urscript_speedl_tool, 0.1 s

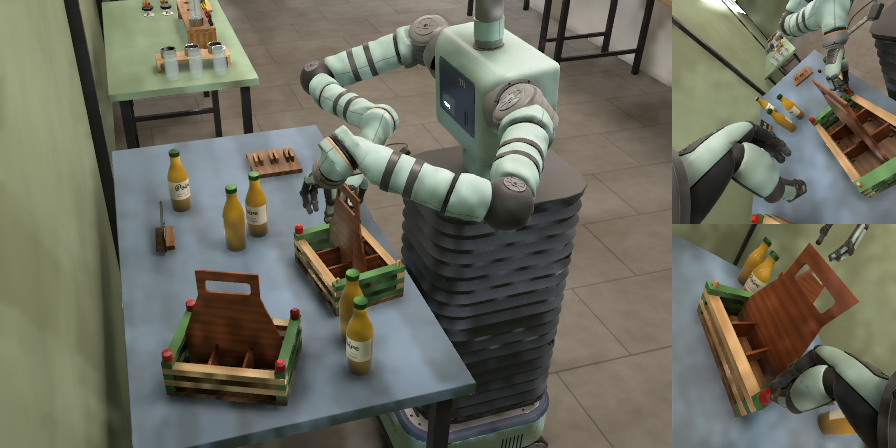R 39 905 1476, 0 100 0, -67 0 -75, 0, tips 12 35 103, 18 43 105, 3 45 105. L -36 757 1215, 0 100 1, 57 1 -82, 34, tips 13 -16 105, 18 -62 106, 4 -62 106. Base. Camera 1019, 0 54 84, 100 1 0

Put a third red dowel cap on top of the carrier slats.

speedl(in_tool([-0.147, 0.009, -0.089, 0.02, -0.06, -0.24]), a=5) # right
rq_move(178) # right
set_thumb([0.001, -0.062, -0.002]) # right
set_index([-0.003, 0.061, -0.012]) # right
set_middle([0.001, 0.059, -0.008]) # right
speedl(in_tool([-0.105, -0.118, 0.097, -0.07, -0.03, -0.53]), a=5) # left
rq_move(149) # left
set_thumb([0.000, 0.000, 0.000]) # left
set_index([0.000, 0.000, 0.000]) # left
set_middle([0.000, 0.000, 0.000]) # left
set_base([0.000, 0.000, 0.00])
